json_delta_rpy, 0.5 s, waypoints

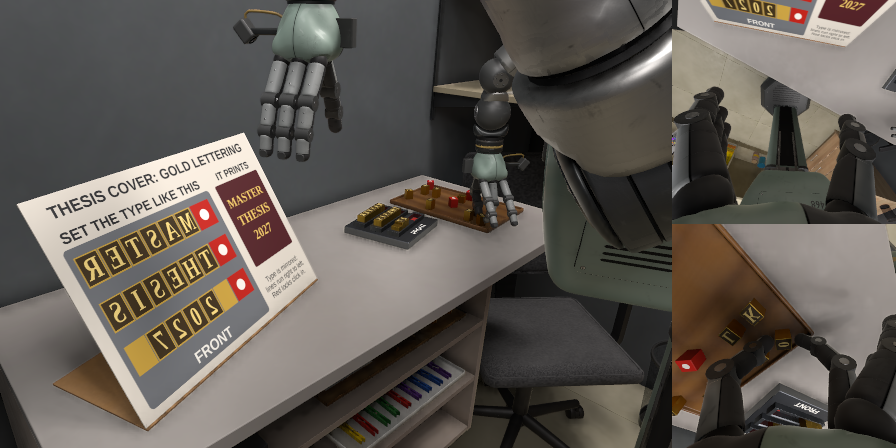R 241 -538 884, -4 5 -100, -53 84 6, 24, tips 0 -21 145, 23 102 129, 0 20 147, -23 102 130. L 408 51 1179, 0 0 -100, 0 -100 0, 126, tips 0 76 145, 23 -74 147, 0 -74 147, -23 -74 147. Base. Camera 147 613 1316, 35 -85 -39, -92 -38 1

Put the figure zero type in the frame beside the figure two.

{"right": {"position": {"x": 0.1, "y": 0.1, "z": 0.2}, "grip": 0.01, "thumb": {"thumb_x": 0.0, "thumb_y": 5.5, "thumb_z": 0.0}, "index": {"index_x": 0.0, "index_y": -0.2, "index_z": 0.2}, "middle": {"middle_x": 0.0, "middle_y": -8.5, "middle_z": -0.8}, "ring": {"ring_x": 0.0, "ring_y": 0.4, "ring_z": -0.4}}, "left": {"position": {"x": 0.1, "y": 0.0, "z": 0.0}, "rotation": {"roll": -0.1, "pitch": -0.1, "yaw": 0.0}}, "base": {"forward": 0.0, "left": 0.2, "turn_left": 0.0}}
